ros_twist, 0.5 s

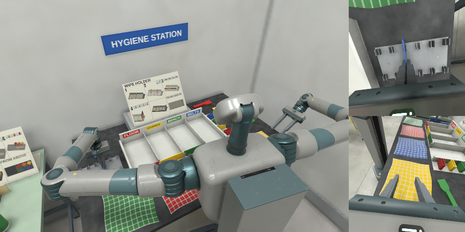R 377 -532 122, -13 76 -64, 99 17 0, 54. L 515 560 30, 0 0 -100, -18 98 0, 3. Base. Camera -376 334 982, 78 -20 -60, -28 -96 -4

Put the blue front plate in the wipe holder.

right_twist: {linear: {x: 0.000, y: 0.000, z: 0.000}, angular: {x: 0.00, y: 0.00, z: 0.00}}
right_gripper: {position: 0.054}
left_twist: {linear: {x: 0.000, y: -0.001, z: 0.046}, angular: {x: 0.00, y: 0.00, z: 0.00}}
left_gripper: {position: 0.000}
cmd_vel: {linear: {x: 0.000, y: 0.000}, angular: {z: 0.000}}
